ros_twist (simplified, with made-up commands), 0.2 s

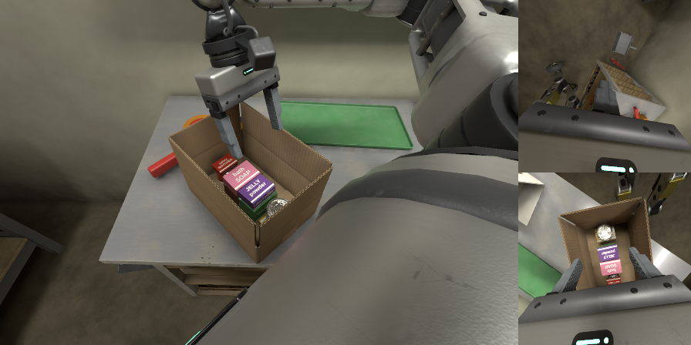R 304 -240 1064, -36 -1 -93, -2 100 0, 84. L 388 352 1092, 22 -13 -97, 84 -48 26, 0. Base. Head -43 53. Camera 94 -50 1339, 44 -41 -80, -68 -73 0

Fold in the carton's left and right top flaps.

right_twist: {linear: {x: 0.000, y: 0.000, z: 0.000}, angular: {x: 0.00, y: 0.00, z: 0.00}}
right_gripper: {position: 0.084}
left_twist: {linear: {x: 0.000, y: 0.000, z: 0.000}, angular: {x: 0.00, y: 0.00, z: 0.00}}
left_gripper: {position: 0.000}
cmd_vel: {linear: {x: 0.000, y: 0.000}, angular: {z: -0.01}}
head: {pan: 0.00, tilt: 0.00}
